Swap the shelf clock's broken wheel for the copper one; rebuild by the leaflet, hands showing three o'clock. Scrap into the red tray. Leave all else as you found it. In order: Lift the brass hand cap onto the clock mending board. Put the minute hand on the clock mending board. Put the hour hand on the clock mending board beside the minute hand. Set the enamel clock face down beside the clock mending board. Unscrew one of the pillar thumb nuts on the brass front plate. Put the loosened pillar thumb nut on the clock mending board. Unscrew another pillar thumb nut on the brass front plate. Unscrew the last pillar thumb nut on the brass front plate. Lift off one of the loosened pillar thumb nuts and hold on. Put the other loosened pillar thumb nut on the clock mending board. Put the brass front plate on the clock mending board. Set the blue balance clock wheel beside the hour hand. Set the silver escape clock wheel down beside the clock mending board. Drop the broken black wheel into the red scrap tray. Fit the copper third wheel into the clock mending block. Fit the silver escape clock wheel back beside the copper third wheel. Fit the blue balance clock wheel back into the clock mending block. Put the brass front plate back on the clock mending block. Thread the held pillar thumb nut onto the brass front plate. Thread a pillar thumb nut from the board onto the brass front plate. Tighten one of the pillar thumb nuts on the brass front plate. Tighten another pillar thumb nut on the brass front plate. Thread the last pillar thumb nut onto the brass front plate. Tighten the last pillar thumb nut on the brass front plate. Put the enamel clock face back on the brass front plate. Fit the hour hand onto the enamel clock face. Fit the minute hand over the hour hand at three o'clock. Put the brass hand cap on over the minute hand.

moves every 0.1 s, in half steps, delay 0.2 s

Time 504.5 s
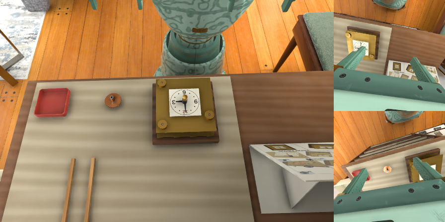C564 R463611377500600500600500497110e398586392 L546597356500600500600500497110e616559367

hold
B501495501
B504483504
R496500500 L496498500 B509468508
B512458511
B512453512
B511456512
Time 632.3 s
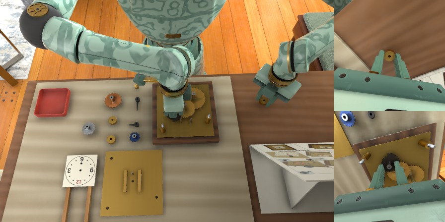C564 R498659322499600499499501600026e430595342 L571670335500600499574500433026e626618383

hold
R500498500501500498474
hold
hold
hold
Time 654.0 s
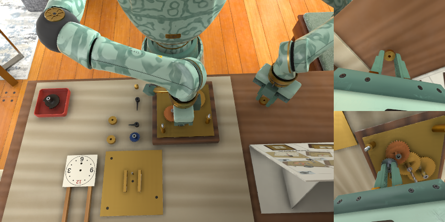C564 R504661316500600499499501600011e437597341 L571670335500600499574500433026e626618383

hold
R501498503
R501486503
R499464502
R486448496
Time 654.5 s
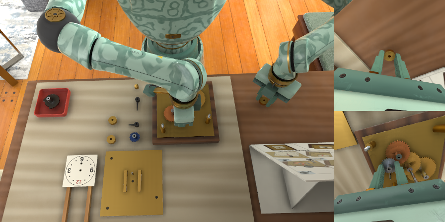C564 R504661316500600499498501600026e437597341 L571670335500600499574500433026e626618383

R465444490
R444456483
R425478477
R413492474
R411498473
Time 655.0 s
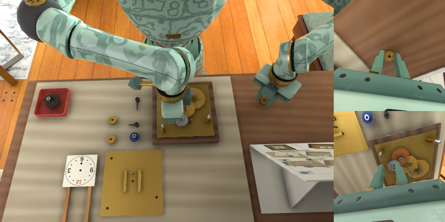C564 R493649312500600499498501600026e427589343 L571670335500600499574500433026e626618383

R415506475
R422520478
R440532483
R467542490
R486536496
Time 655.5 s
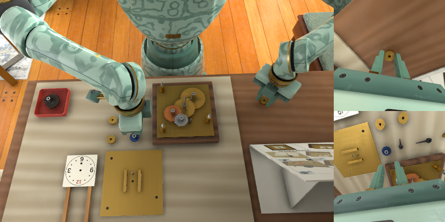C564 R472652306500600499498501600026e414590346 L571670335500600499574500433026e626618383

hold
hold
hold
hold
R501514503
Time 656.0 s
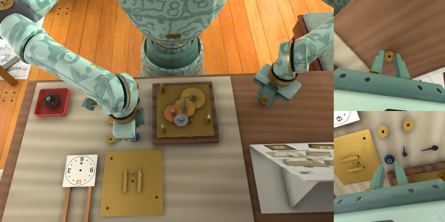C564 R469657305500600499498501600026e411594347 L571670335500600499574500433026e626618383

R501528503
R499530502
R499528502
R500526500
R500522500
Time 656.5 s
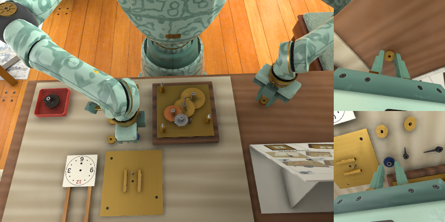C564 R469664305500600499498501600026e411597346 L571670335500600499574500433026e626618383

R499512502
hold
hold
hold
R502500501500500500474
hold
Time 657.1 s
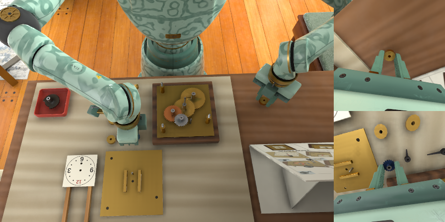C564 R469667305500600499498501600026e411599346 L571670335500600499574500433026e626618383

hold
hold
R499484502
R500458500
R502432501
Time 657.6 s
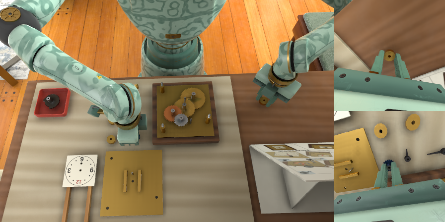C564 R469667305500600499498501600011e412599346 L571670335500600499574500433026e626618383

R506416502
R521414507
R543422512
R567444515
R587474519
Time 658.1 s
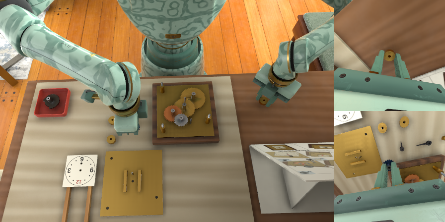C564 R473647306500600499498501600011e412589347 L571670335500600499574500433026e626618383

R597494523500502500500
R598500524
R598502524
R596508525
R575524518
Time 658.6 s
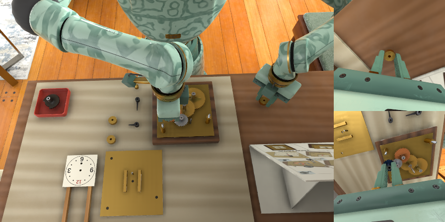C564 R501642312499600500499500600011e436586343 L571670335500600499574500433026e626618383

R541542511
R516540504
hold
R499502502
hold
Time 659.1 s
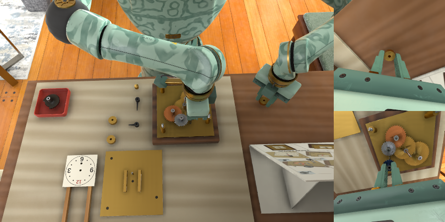C564 R512650315499600499498501600011e445591342 L571670335500600499574500433026e626618383

hold
hold
R499502502
R499506502
R500508500
R500510500
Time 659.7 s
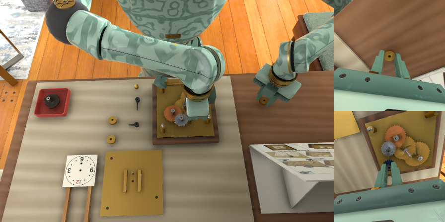C564 R512651315500600499498501600011e445591342 L571670335500600499574500433026e626618383

R499510502
R500510500
R500510500
R500510500
R500510500
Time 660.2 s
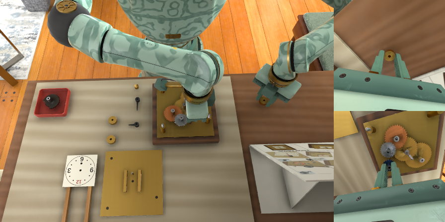C564 R511654315499600499498501600011e445593342 L571670335500600499574500433026e626618383

R500510500
R500510500
R500510500
R500510500
R500510500
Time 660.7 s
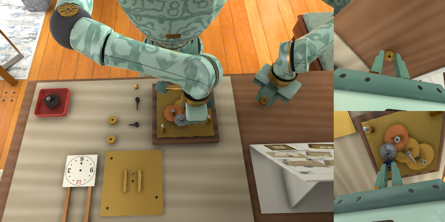C564 R511657315499600499498501600011e445595342 L571670335500600499574500433026e626618383

R500510500
R499510502
R499508502
hold
hold
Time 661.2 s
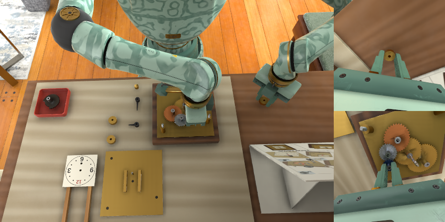C564 R511660315500600499498501600011e445597342 L571670335500600499574500433026e626618383

R500502500500500500515
hold
hold
hold
R497484501
R494456498
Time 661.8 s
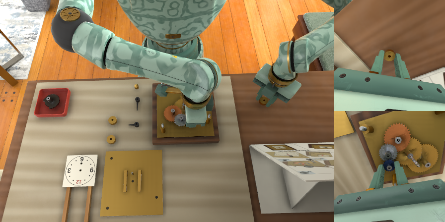C564 R511660315500600499499501600026e445597342 L571670335500600499574500433026e626618383

R481444483500482500500
R459452459500454500500
R437470439502432501500
R424488429502420501500
R421496425500416500500
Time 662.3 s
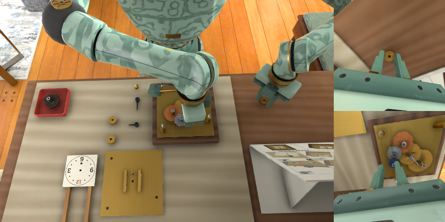C564 R505650309500600499475501597026e441589342 L571670335500600499574500433026e626618383

R422498424500414500500
R420500423500414500500
R421500425500416500500
R426508430500418500500
R432524434498418499500
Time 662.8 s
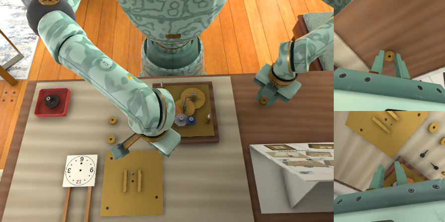C564 R485649289500600500417500556026e436589342 L571670335500600499574500433026e626618383

R447544450498436499500
R469556470499470502500
R488546488
R497522497
hold
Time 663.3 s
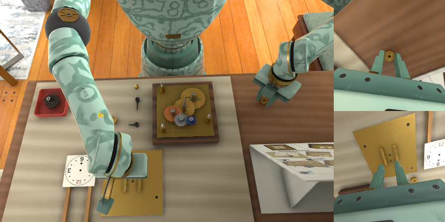C564 R469658274500600500400500498026e444600341 L571670335500600499574500433026e626618383

hold
hold
hold
R501498503500500500536
hold
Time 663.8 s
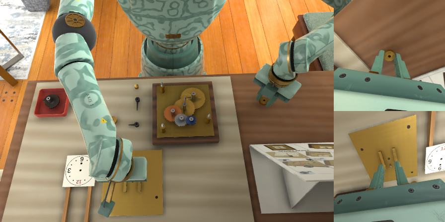C564 R469660273500600500400500499026e444600341 L571670335500600499574500433026e626618383

hold
hold
R500502500
R500516500
R501532503
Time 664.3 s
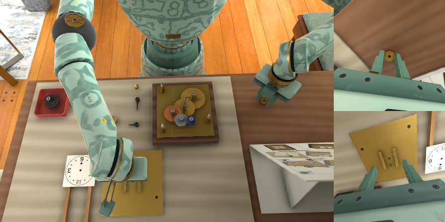C564 R469660273499600500400499499062e444600341 L571670335500600499574500433026e626618383

R501536503
R502534501
R502532501
R500526500
R499516502
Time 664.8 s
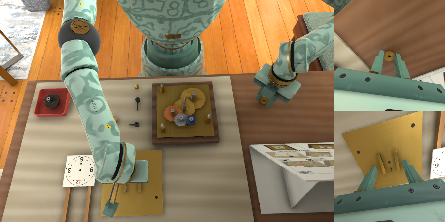C564 R469668273500600500400500499062e446605342 L571670335500600499574500433026e626618383

hold
hold
hold
R500498500498500499460
R500498500498500499460
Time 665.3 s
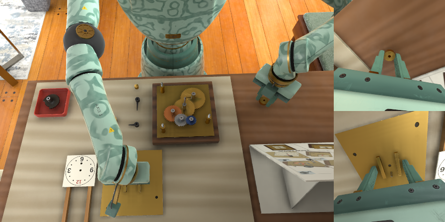C564 R469672273499600500400499499062e447608342 L571670335500600499574500433026e626618383

R499498502500500500460
R499498502500500500490
R499482502500500500490
R500452500500500500490
R500418500
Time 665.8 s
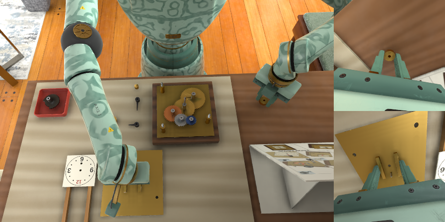C564 R469672273500600499400500499048e446607342 L571670335500600499574500433026e626618383

R501398503
R504394506
R511398515
R526412537
R543434562
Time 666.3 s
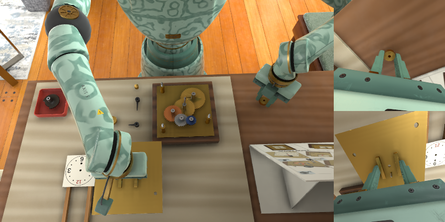C564 R470647275500600499400499499048e442592342 L571670335500600499574500433026e626618383

R554456577
R560476588
R563488592
R563492592
R565492593
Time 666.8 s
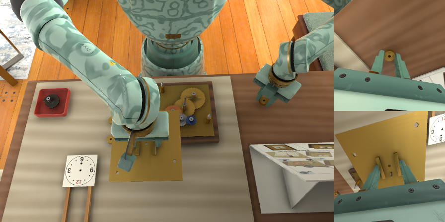C564 R485638295499600499400499499048e432581344 L571670335500600499574500433026e626618383

R564492594
R563494592
R562498589
R552508576501500498500
R535524552
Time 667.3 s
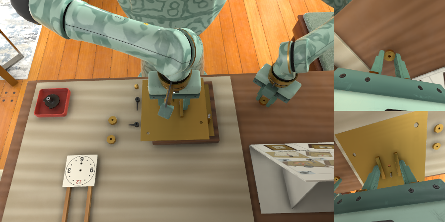C564 R500639318499600499400499499048e433579345 L571670335500600499574500433026e626618383

R517524527
hold
hold
R501494503
hold
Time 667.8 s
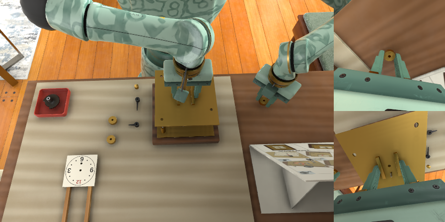C564 R507644327500600500400500499048e437581344 L571670335500600499574500433026e626618383

hold
R499494502
R499496502498498499500
R499500502
R499504502
R499504502
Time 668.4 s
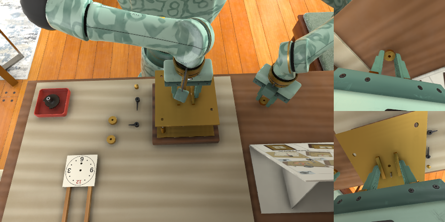C564 R507644327500600499400500498048e437582344 L571670335500600499574500433026e626618383

R499504502
R499506502
R499506502
R499504502
R501504503
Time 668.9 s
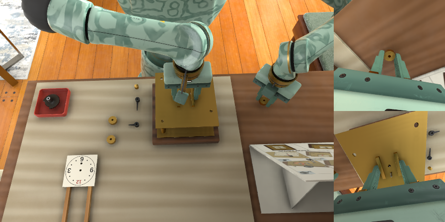C564 R507647327500600499400500498048e437583343 L571670335500600499574500433026e626618383

R501504503
R499506502
R499506502
R499504502
R499504502
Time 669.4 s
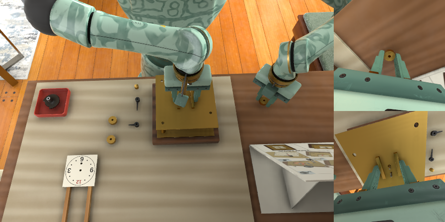C564 R507651327500600499400500498048e437586343 L571670335500600499574500433026e626618383

R499504502
R501504503
R501506503
R499506502
R499506502
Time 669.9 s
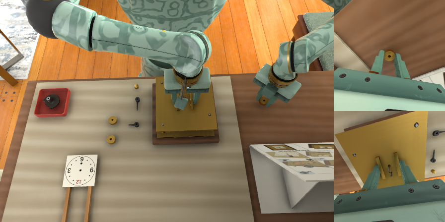C564 R507653327500600499400500498048e437587343 L571670335500600499574500433026e626618383

R499504502
R499504502
R499502502
hold
hold
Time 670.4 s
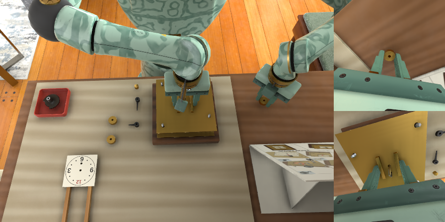C564 R507656327500600499400500498048e438589342 L571670335500600499574500433026e626618383

R499494502500500500500
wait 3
R500498500500500500514
hold
R499500502
hold
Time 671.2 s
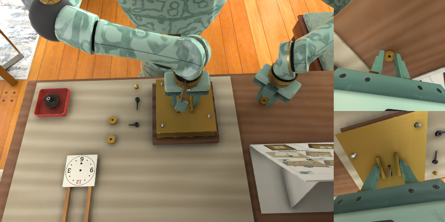C564 R507656327499600499400499498062e438589342 L571670335500600499574500433026e626618383

R499498502
R499478502
R499456502
R489442500
R475436498500496500500
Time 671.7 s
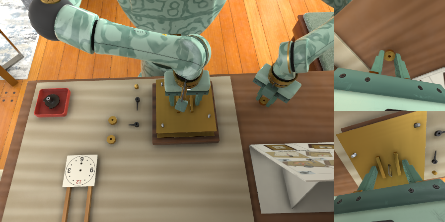C564 R507654327499600499400499498062e438587343 L571670335500600499574500433026e626618383

R450456496500464500500
R427480493500428500500
R411492491502414501500
R404496490502416501500
R403500489502418501500
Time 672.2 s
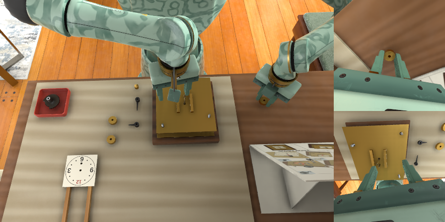C564 R494642326500600499407499462062e423578347 L571670335500600499574500433026e626618383

R401498489500418500500
R402498491499420502500
R404502492501420503500
R411520491501418503500
R421540491502420501500
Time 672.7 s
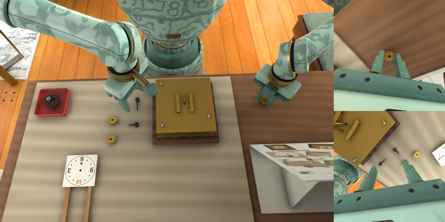C564 R469642323500600499455499411062e405577354 L571670335500600499574500433026e626618383

R444558494502448501500
R468568498
R485568500
R493558501
R497534501498500499500
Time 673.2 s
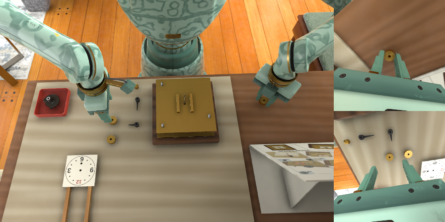C564 R451654321500600500508500400062e393583359 L571670335500600499574500433026e626618383

hold
hold
hold
R499514502500500500474
R499528502
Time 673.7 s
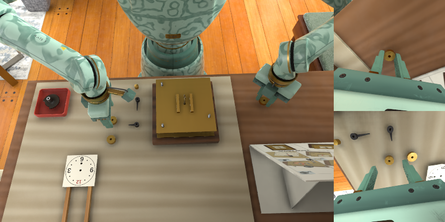C564 R450663321500600499508499400062e392587358 L571670335500600499574500433026e626618383

R500530500
R499528502
R499526502
R501524503
R502514501
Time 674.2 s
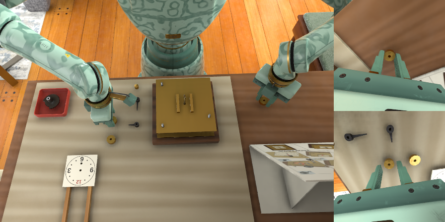C564 R450670321500600499508499400036e393591357 L571670335500600499574500433026e626618383

hold
R499498502
hold
R499498502500500500464
hold
hold
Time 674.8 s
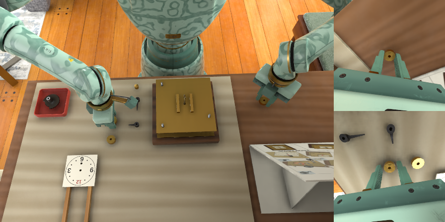C564 R450672321500600499508499400036e393592357 L571670335500600499574500433026e626618383

hold
R500494500 L499494502
R500472500 L499468502
R500446500 L500438500
R501426503 L496416498
R507416505500498500500 L485410494
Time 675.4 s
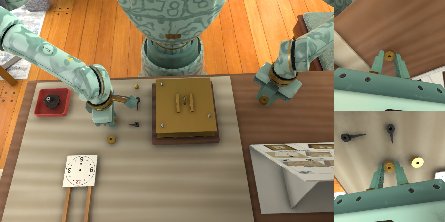C564 R450668321500600499508499400026e392589358 L571666335500600499574500433026e626615383

R518412510502484501500 L461420486
R532422518501466503500 L435440475
R550446530500438500500 L414466466
R567474541502414501500e540470482 L403488461
R578490546502404501500e551476476 L400498460
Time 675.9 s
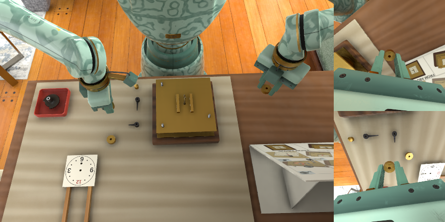C564 R456647324500600499527499404026e395578359 L560645331500600500574500433026e616608368

R582496548501404498500e554484475 L400500460
R581498549501404498500 L397502461
R581500549501402498500 L401506463
R575502544501404498500 L429520472
R562506539503414499500 L459534485
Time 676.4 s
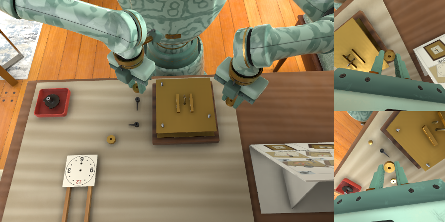C564 R477645337499600499593501464026e412573352 L532645320500600500574500433026e592608351

R543520527501448498500 L483526493
R524532515
R508524508
R501506503500500500500
hold
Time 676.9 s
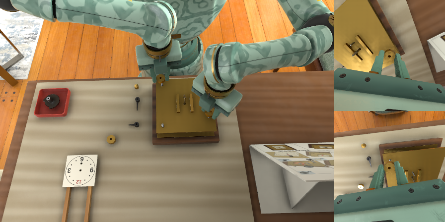C564 R490650344500600499599500514026e421575348 L524650317500600500574500433026e587611349

hold
R502500501 L499500502
R504502502 L499502502
R504504502 L499506502
R502506501 L499508502
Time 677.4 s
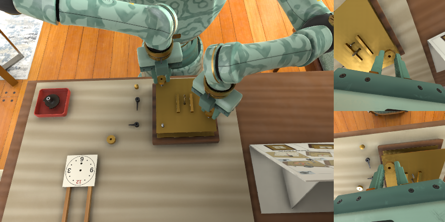C564 R490651344500600499599500514026e421575348 L524650317500600500574500433026e587612349

R499510502 L499508502
R499510502 L501510503
R500498500 L500498500
hold
R499500502 L499494502
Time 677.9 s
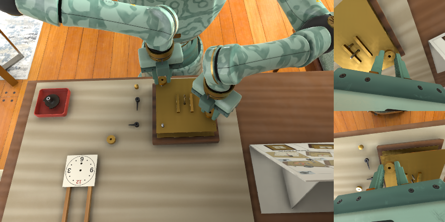C564 R490652344500600499599501514026e422576348 L524653317500600499574499433026e587613349

hold
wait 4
R501502503
R501504503
hold
hold
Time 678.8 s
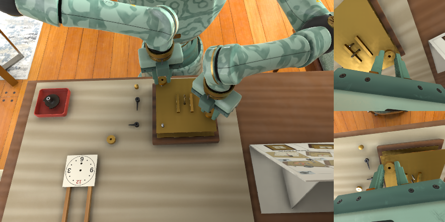C564 R490652344500600499599501514026e422576348 L524652317500600500574500433026e587612349

hold
hold
R502506501
R500504500
R499504502
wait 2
R498504504
hold
R500506504
R502504505
hold
R504504502
